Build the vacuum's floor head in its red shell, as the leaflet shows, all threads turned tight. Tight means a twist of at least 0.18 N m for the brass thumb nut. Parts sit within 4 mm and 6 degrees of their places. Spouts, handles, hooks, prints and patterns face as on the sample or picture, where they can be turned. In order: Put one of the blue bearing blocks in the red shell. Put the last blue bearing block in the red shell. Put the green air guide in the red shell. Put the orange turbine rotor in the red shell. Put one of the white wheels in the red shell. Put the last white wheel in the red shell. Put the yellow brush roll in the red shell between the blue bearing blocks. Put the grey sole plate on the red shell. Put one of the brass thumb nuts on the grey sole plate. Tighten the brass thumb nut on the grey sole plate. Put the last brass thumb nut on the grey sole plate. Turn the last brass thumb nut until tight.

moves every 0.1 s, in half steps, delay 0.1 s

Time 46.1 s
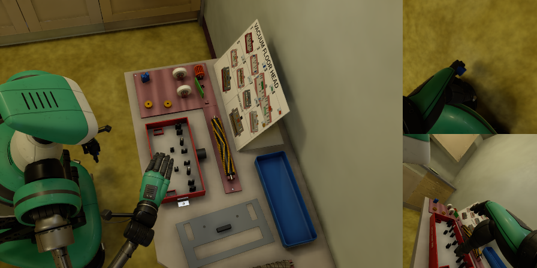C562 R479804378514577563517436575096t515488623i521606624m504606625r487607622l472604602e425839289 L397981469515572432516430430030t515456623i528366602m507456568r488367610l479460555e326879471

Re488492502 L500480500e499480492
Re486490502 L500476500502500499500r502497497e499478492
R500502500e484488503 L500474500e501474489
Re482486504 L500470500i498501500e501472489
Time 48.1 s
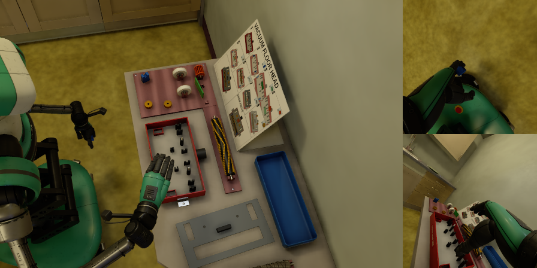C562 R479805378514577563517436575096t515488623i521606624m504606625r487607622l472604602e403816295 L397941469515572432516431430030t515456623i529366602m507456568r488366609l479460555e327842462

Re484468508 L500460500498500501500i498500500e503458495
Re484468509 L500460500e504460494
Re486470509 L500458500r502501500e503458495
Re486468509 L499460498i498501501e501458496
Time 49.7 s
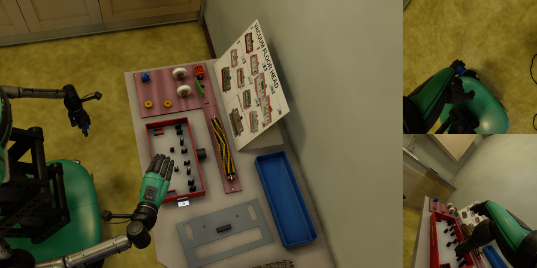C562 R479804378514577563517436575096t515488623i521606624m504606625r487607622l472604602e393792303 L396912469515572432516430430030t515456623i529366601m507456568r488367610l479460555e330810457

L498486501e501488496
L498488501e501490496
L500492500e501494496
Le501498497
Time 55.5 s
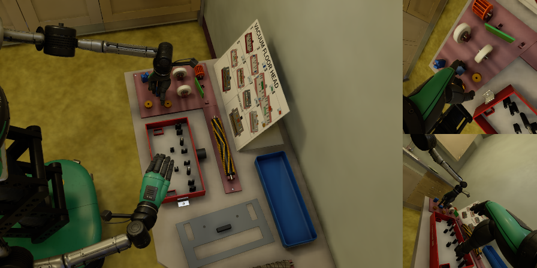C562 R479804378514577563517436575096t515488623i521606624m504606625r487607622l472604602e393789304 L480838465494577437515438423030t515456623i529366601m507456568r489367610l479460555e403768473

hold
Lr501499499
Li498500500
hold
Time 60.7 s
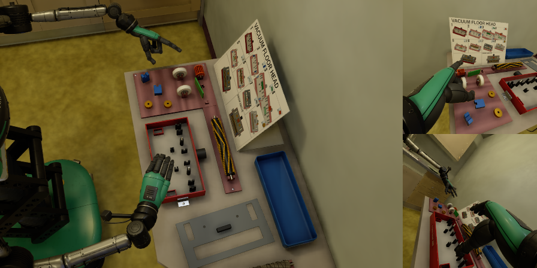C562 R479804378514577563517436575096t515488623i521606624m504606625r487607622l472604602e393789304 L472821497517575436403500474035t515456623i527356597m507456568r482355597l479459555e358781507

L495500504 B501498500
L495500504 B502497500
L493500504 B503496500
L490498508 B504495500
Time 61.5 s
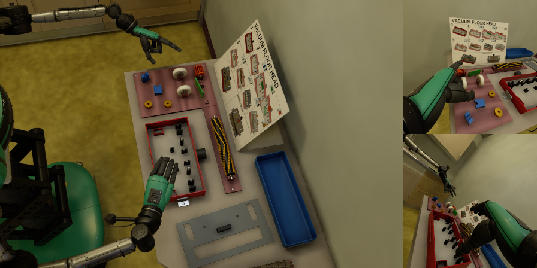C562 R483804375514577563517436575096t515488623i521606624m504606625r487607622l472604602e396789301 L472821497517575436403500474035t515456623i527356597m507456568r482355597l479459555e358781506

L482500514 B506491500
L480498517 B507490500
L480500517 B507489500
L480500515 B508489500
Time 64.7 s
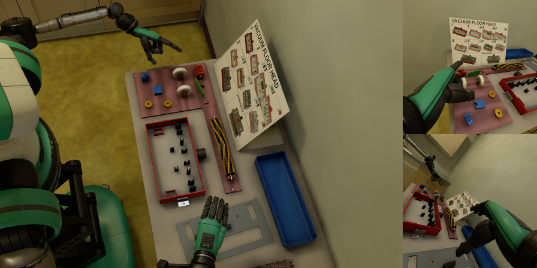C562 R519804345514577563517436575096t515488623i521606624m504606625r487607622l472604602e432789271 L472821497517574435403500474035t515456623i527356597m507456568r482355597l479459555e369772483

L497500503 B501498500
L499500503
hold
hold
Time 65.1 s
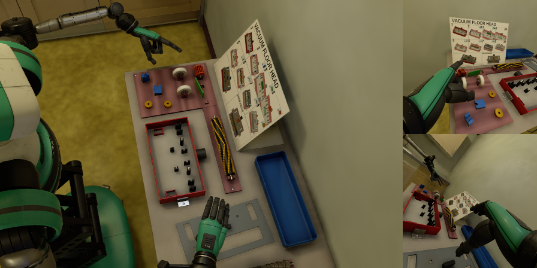C562 R519804345514577563517436575096t515488623i521606624m504606625r487607622l472604602e432789271 L472821497517574435403500474035t515456623i527356597m507456568r482355597l479459555e369772482

hold
hold
hold
hold
Lt500504501i499503503r501512511
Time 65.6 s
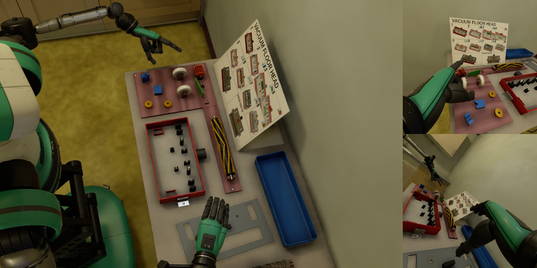C562 R519804345514577563517436575096t515488623i521606624m504606625r487607622l472604602e432789271 L472821497517574435403500474035t515456623i527356597m507456568r482355597l479459555e369772482

Lt499521504i494513513m500500503r503562522l500501502
Lt500540503i490528522m500500505r507597495l500501504
Lt500548499i490530521m500500505r507587456l500501504
Lt501533498i494521513r508545448
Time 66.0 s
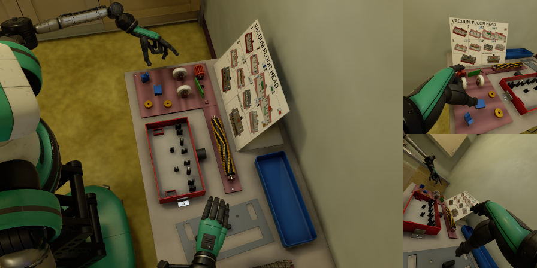C562 R519804345514577563517436575096t515488623i521606624m504606625r487607622l472604602e432789271 L472821497517574435403500474052t515482627i519374613m507457572r482437611l479460558e369772482

Lt500520496i497510505r503509469
Lt500509498i500508504r499501493
Lt500506498i500506502r500500498
hold
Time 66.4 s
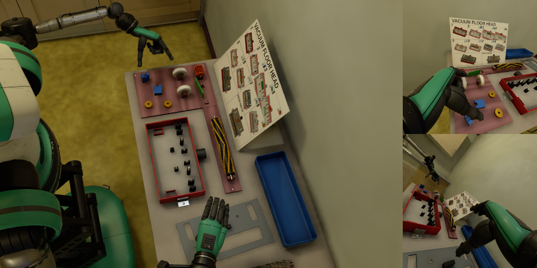C562 R519804345514577563517436575096t515488623i521606624m504606625r487607622l472604602e432789271 L472821497517574435403500474071t515510624i515392623m507456574r490460568l478461560e369772482

hold
L499520498500502500500t500490502i500511502r500500499
L501538497500506500500t500485502i500517502
L503544497500508500500t500486501i500517501
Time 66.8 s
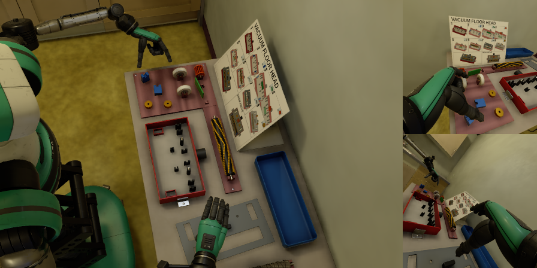C562 R519804345514577563517436575096t515488623i521606624m504606625r487607622l472604602e432789271 L472824497516574435403499476064t515507624i515400625m507456574r490460567l478461560e370773482

L504542499500508500500t500490500i500513500
L501548497500508500500t500492499i500512500
L501548497501510497500t500488500i500512501
L501540497501508497500t500488500i500505500
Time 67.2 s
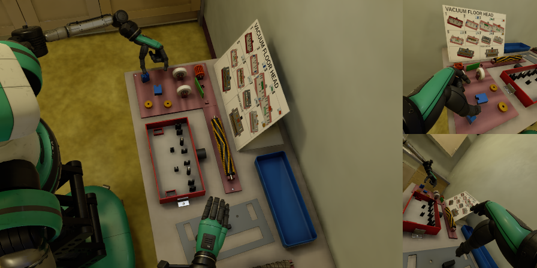C562 R519804345514577563517436575096t515488623i521606624m504606625r487607622l472604602e432789271 L472834496512574434402500482040t515493624i515419625m507456574r490460566l478461560e376778479

L501526497500506500500t500495500
L499512498t500494500i500508499r500500499l501500499
Lt500501500i500502500r500500499l501500500
Lt500497500r500501500
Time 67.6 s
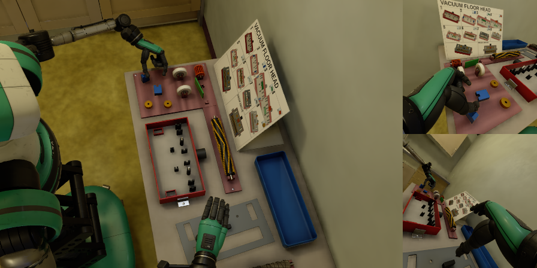C562 R519804345514577563517436575096t515488623i521606624m504606625r487607622l472604602e432789271 L472838496510574434401500486027t515484624i515426625m507456574r490460566l479461559e381780478

Lt501490499i501508499m500500499r500500499l500500499
L501502497t500498500i500499500m500500501r500500501l500500501
L502516487501500502500
L504530473501500504500r500500501l500500501
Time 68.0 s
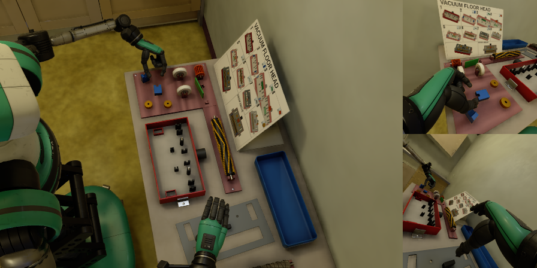C562 R519804345514577563517436575096t515488623i521606624m504606625r487607622l472604602e432789271 L472840495509574434401500486023t516480624i516427625m507457574r490460566l479461560e381781477

L505534469501500504500
L506530473
L503524478
L503518482
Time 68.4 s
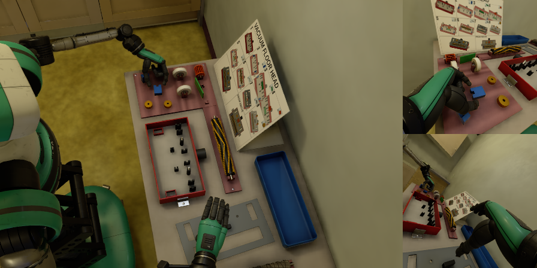C562 R519804345514577563517436575096t515488623i521606624m504606625r487607622l472604602e432789271 L473846489508575434401498486026t515482625i515425625m507456575r490460567l479461560e381783475

L501512489
L500508494
hold
Lt499500500
hold
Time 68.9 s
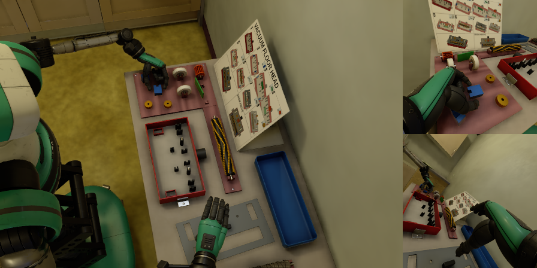C562 R519804345514577563517436575096t515488623i521606624m504606625r487607622l472604602e432789271 L473848487508575434401498486026t516482624i515425625m507456575r490460567l479461560e381784474

Lt498500500
Li499500500
L501504496
L500504494
hold
Lt498499499
hold
Lt497499500
Lt498498500i500502500
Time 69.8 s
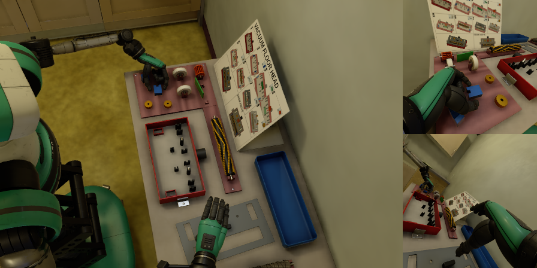C562 R519804345514577563517436575096t515488623i521606624m504606625r487607622l472604602e432789271 L473848487508575434401498486025t515481624i515425625m507456575r490460567l479461560e381784474

Lt499496500i500505500
hold
Lt499496500i500505500
Lt499496500i500505500
Li500505500
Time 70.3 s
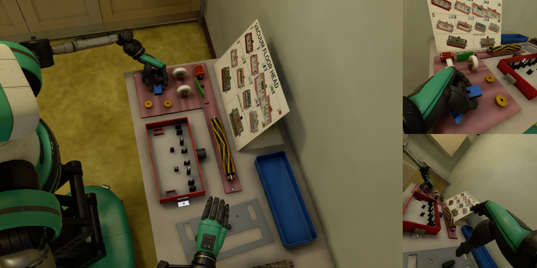C562 R519804345514577563517436575096t515488623i521606624m504606625r487607622l472604602e432789271 L473848487508575434401498486021t516479624i515429625m507456575r490460567l479461560e381784474

Lt499496500i500506500
Lt499496500i500506500
Lt499496500i500506500
Lt499500500i500503499
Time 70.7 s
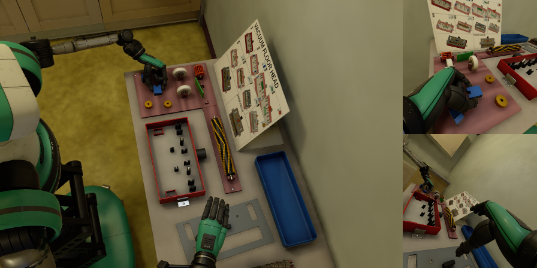C562 R519804345514577563517436575096t515488623i521606624m504606625r487607622l472604602e432789271 L474848487508575434401499486016t516476624i515433626m507456575r490460567l479461560e381784474

Lt500496499i501506498m500500499r500500499l500500499
Lt500491498i501510497m500500497r500500497l500500497
Lt500488497i502512496l501500497
Li501512497m500500497r500500497
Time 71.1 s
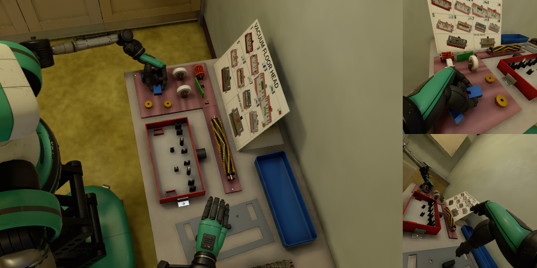C562 R519804345514577563517436575096t515488623i521606624m504606625r487607622l472604602e432789271 L473848487508575434401498486015t516475624i516435625m507456574r490460566l478461559e381784474

Lm500500497r500500497l501499497
Lm500500497r500500497
Lm500500497r500500497
Lm500500497r500500497l500500498
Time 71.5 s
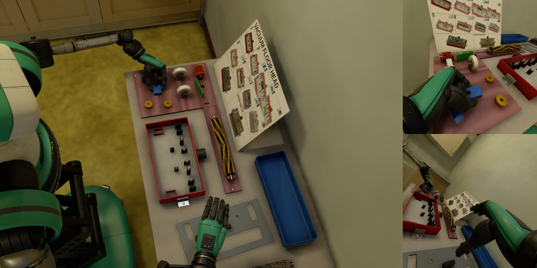C562 R519804345514577563517436575096t515488623i521606624m504606625r487607622l472604602e432789271 L473848487508575434401498486014t516475624i515436625m507456569r490460561l479460555e381784474

hold
Lm500500497r500499497l500500498
L500498500
L499490498504500501500m500500497l500499498
L499482498516500503500t500490498i502509498r499499499
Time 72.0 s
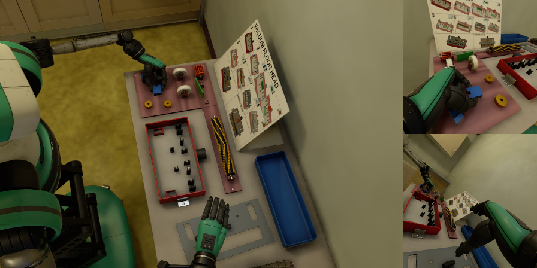C562 R519804345514577563517436575096t515488623i521606624m504606625r487607622l472604602e432789271 L473848486508575435401498486014t516475624i515435625m507456565r490459558l479460552e380784474

L499478496530500507500t500494499i501506499m500499498e460466526
L499476492536498507500t500495499i501505499m500499500r499499500l500500501
L501476491538498507500m500500502r500499501
L501478491536498507500i501506498l500500502
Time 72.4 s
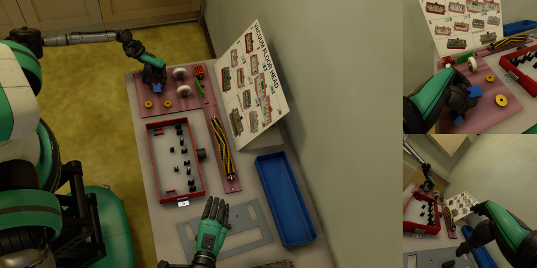C562 R519804345514577563517436575096t515488623i521606624m504606625r487607622l472604602e432789271 L473843486504590456401497485015t515475624i515435626m507455564r490458557l478459552e372776480

L501482491536500507500t500493499i501507498
L501488491536500507500t501492499i501508498l501500500
L501494491536498507500t501491498i501509498m500499499r500500499l501500499
L501498491538498507500t500494499i500506499
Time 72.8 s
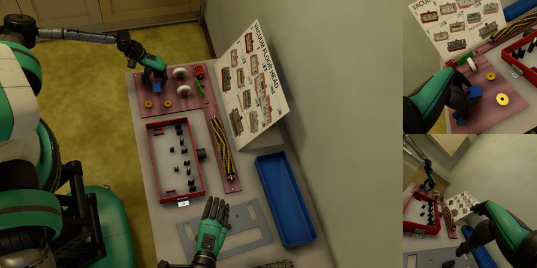C562 R519804345514577563517436575096t515488623i521606624m504606625r487607622l472604602e432789271 L473841485500598478401496484014t515475624i515435625m507456566r490458558l478459553e370770484

L501500491538498507500t500495499i500505499
L501500491538498507500m500501501r500500501l500500501
L502500493538498507500
L500500494538498507500m499501502
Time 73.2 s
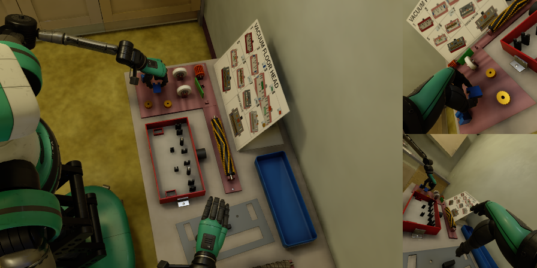C562 R519804345514577563517436575096t515488623i521606624m504606625r487607622l472604602e432789271 L474841484496600506402497482015t515475624i515434626m507456565r490458558l478459553e370770484

L500500494536498507500
L502502493536498507500
L501502491538498507500
L501502491538500507500
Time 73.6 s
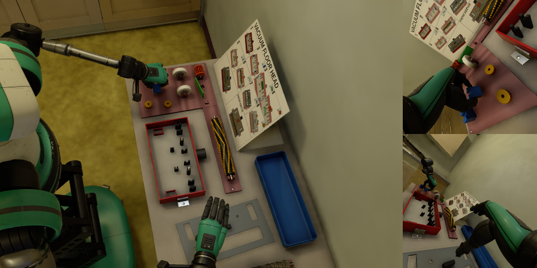C562 R519804345514577563517436575096t515488623i521606624m504606625r487607622l472604602e432789271 L474841483491594532402497480014t515475624i515434626m506456566r490458559l478459553e373776480

L501502491538500507500
L501504491538498507500r500500501
L499504492536498507500
L501502491536498507500
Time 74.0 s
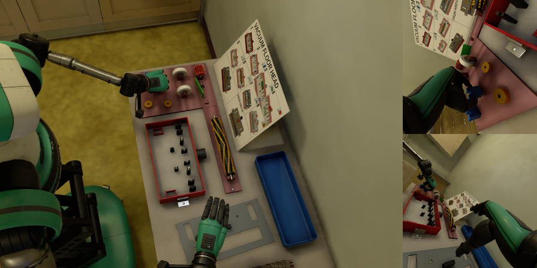C562 R519804345514577563517436575096t515488623i521606624m504606625r487607622l472604602e432789271 L474841482486581557402498479014t515475624i515434626m506456566r490458559l478459553e377783475

L500504494536498507500
L501502496523500505500
hold
hold
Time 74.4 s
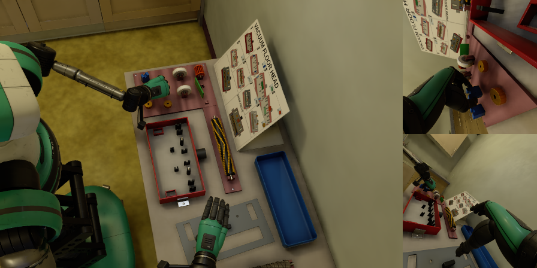C562 R519804345514577563517436575096t515488623i521606624m504606625r487607622l472604602e432789271 L474841482483568572402499479014t515475624i515434626m506456566r490458559l478459553e381788471

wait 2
L498504501499500498500
L498510501499498496500
L498512501
L500510500
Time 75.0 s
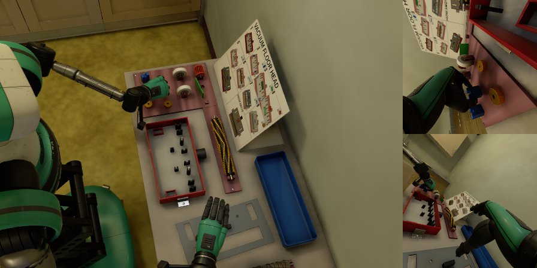C562 R519804345514577563517436575096t515488623i521606624m504606625r487607622l472604602e432789271 L474842482484568571402500478014t515475624i515434626m506456566r490458559l478459553e381788470

L500506500
L500504500
hold
hold
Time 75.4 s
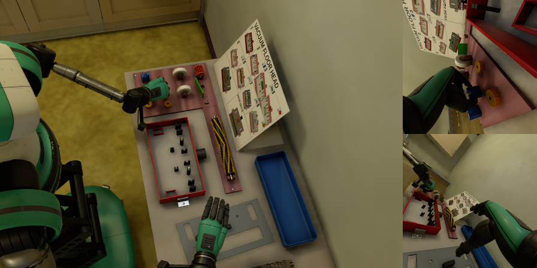C562 R519804345514577563517436575096t515488623i521606624m504606625r487607622l472604602e432789271 L474844482484568571402500478014t515475624i515434626m506456566r490458559l478459553e381788470

Lt501497499i501505499
Lt500499500i500502500
Lt500501500i500499500
Lt500501500i500498500
Lt500502500i500498500
Lt500502500i500497500
Lt500505500i500493500m500500501r500500501l500500501
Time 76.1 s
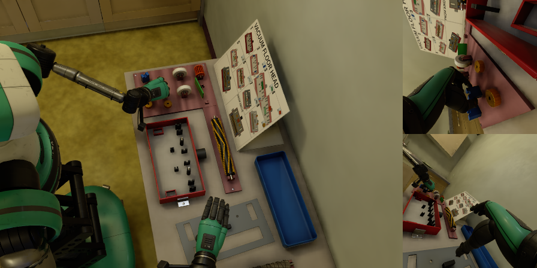C562 R519804345514577563517436575096t515488623i521606624m504606625r487607622l472604602e432789271 L474844482484568571402500478018t515477624i515432626m506456567r490458559l478459553e381788470

Lt500505500i500493500m500501503r500500502l501502503
Lt500503500m500500505r500500503l500501504
L500500500m500500506l500500503
Lr500500502l500500502
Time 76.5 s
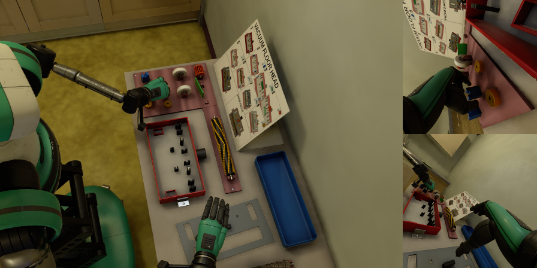C562 R519804345514577563517436575096t515488623i521606624m504606625r487607622l472604602e432789271 L474844482484568571402500478025t515481624i515425626m506457570r490458562l478460556e381788470

Lr500500502l500500502
Lm500500501
Lm500500501
Lr500501501
Ll501501501
Lr500501501
L500500500497500499500r500501501
L499498503484500497500
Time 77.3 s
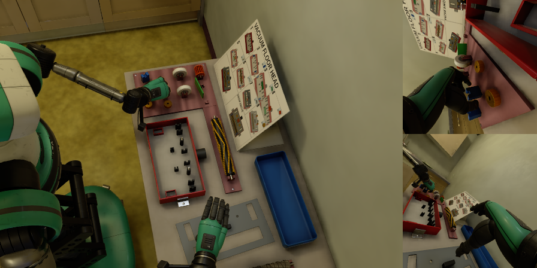C562 R519804345514577563517436575096t515488623i521606624m504606625r487607622l472604602e432789271 L474844482484568571402500478026t515481624i515424626m506457574r490459565l479461560e381788470

L497494505471502495500
L498492507466502492500
L498494507465500490500
L498494507463500491500
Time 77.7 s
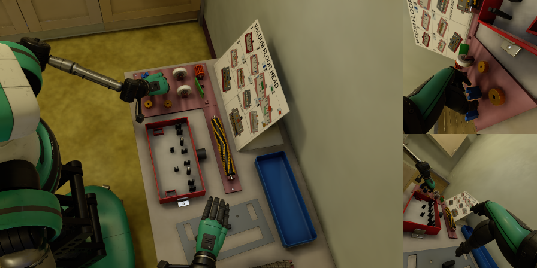C562 R519804345514577563517436575096t515488623i521606624m504606625r487607622l472604602e432789271 L474844482487582556402500478026t515481624i515424626m506457574r490460566l479461560e377785473

L498494507464502493500
L498494507466502492500
L497496505465500490500
L498496507463500491500
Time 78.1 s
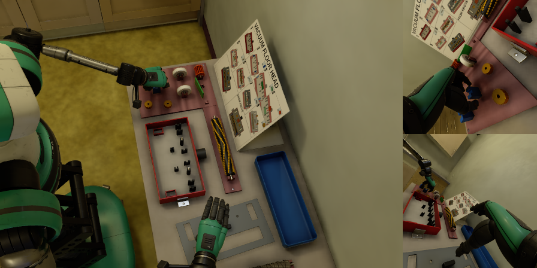C562 R519804345514577563517436575096t515488623i521606624m504606625r487607622l472604602e432789271 L473843483493594532402500479026t515481624i515424626m506457574r490460566l479461560e372779478

L498496507464500493500
L499496509464500493500
L498498507468500492500
L499498504479500494500
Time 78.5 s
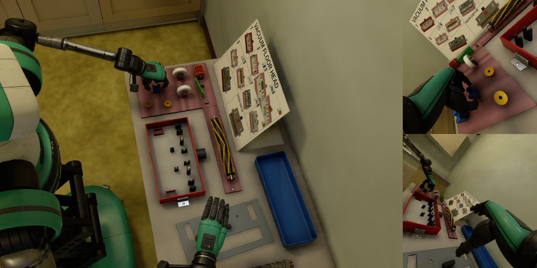C562 R519804345514577563517436575096t515488623i521606624m504606625r487607622l472604602e432789271 L473843483498600506402500478026t515481624i515424626m506457574r490460566l479461560e369773482

hold
hold
hold
Lt500495500i500507499
hold
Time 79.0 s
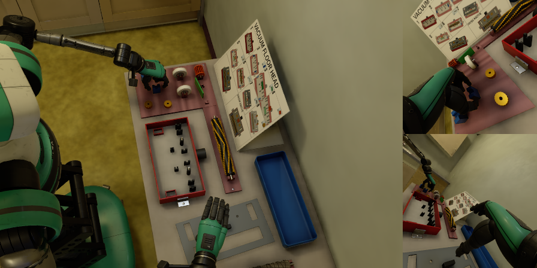C562 R519804345514577563517436575096t515488623i521606624m504606625r487607622l472604602e432789271 L473843483500600500402500478026t515481624i515424626m506457574r490460566l479461560e368771483

Lt500495500
Lt500496500i500504500
Lt500496500i500504500
Lt500496500i500504500
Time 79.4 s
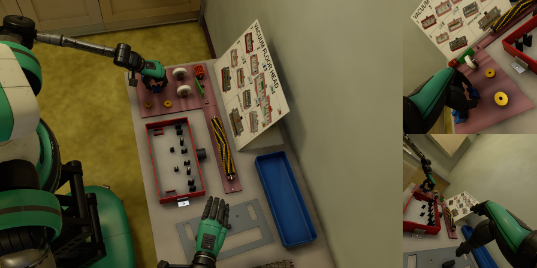C562 R519804345514577563517436575096t515488623i521606624m504606625r487607622l472604602e432789271 L473843483500600500402500478017t515476624i515431625m506457574r490460566l479461560e368771483

Lt500499500i500502500
Lt500496499i500504499
Lt501492498i501508498m500500497r500500498l500500498
Lt501489497i502511497r500500497l501500497
Lm500500497
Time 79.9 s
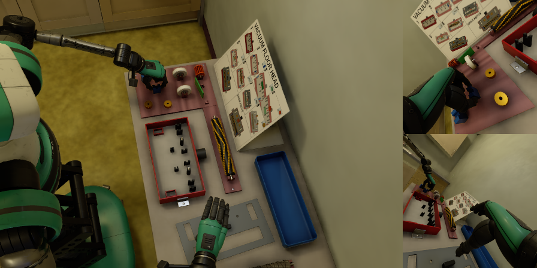C562 R519804345514577563517436575096t515488623i521606624m504606625r487607622l472604602e432789271 L473843483500600500402500478013t515473624i515433625m506457573r490460565l479461559e368771483

Lt500489497i501511497m500500497r500500497l501499497
Lm500500497r500500497
Lm500500497l500500498
Lt501490498m500500497r500500497l500500498
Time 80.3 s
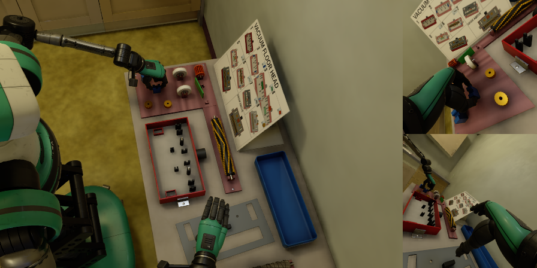C562 R519804345514577563517436575096t515488623i521606624m504606625r487607622l472604602e432789271 L473843483500600500402500478013t515473624i515433625m506457568r490460561l479460555e368771483

hold
Lm500500497r500499497l500499498
L500496500
L500490500
L500482500m500499498r499499498l500499498
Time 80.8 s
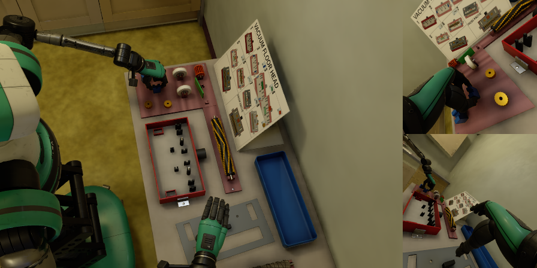C562 R519804345514577563517436575096t515488623i521606624m504606625r487607622l472604602e432789271 L473842483500600500402500478013t515473624i515434625m506457565r490459558l479460553e368771483

L498476501e499480511
L497464499e499470515
L499446498498500501500m500499499r500498499
L501428491
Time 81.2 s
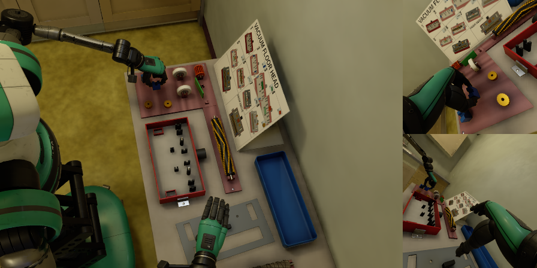C562 R519804345514577563517436575096t515488623i521606624m504606625r487607622l472604602e432789271 L473836483500600500402500478014t515473624i515434625m506456563r490458556l478459551e368766485

L503416478496502501500
L506424454
L512446427496500501500
L516470408494500502500
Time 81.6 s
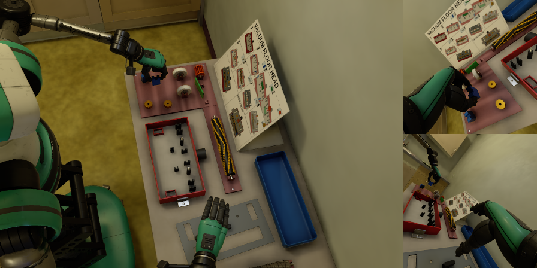C562 R519804345514577563517436575096t515488623i521606624m504606625r487607622l472604602e432789271 L474820476500600498402499479014t515473624i515434625m506455563r490457556l478459551e368758489

L518486400
L517496398496500499500
L516500400496500499500
L516500400496502501500
